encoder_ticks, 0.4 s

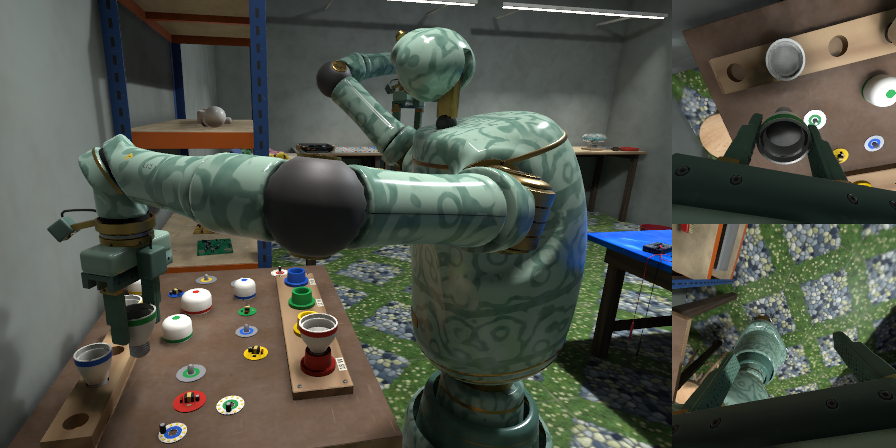R joints 144 19 45 112 1 124 31, 92 -520 337, 0 1 -100, -68 -73 -1, 110. L joints 116 39 -99 80 133 -108 56, 610 257 120, 1 0 -100, -31 -95 -1, 50. Torso joints 204. Base. Camera 364 783 411, -4 -96 -27, -100 4 2
3684,2260,2558,3318,2060,3455,2396,110,3365,2496,922,2954,3560,815,2687,50,204,0,0,2048

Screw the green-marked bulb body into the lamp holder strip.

3684,2261,2558,3318,2060,3455,2396,110,3416,2466,894,3149,3584,857,2906,44,204,0,0,2048
